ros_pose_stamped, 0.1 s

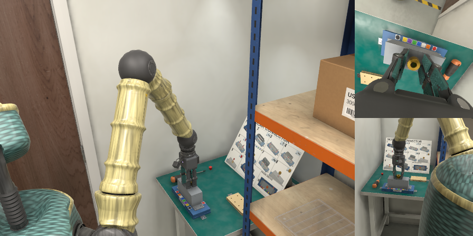R 582 -497 117, 0 1 -100, 94 34 0, 36. Camera -611 -378 1009, 90 -6 -43, -10 -99 -6
pose: {position: {x: 0.5823, y: -0.4970, z: 0.1170}, orientation: {x: -0.574, y: -0.819, z: -0.001, w: 0.003}}
gripper: {position: 0.0356}

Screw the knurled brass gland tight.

pose: {position: {x: 0.5895, y: -0.5067, z: 0.1166}, orientation: {x: -0.574, y: -0.819, z: -0.001, w: 0.003}}
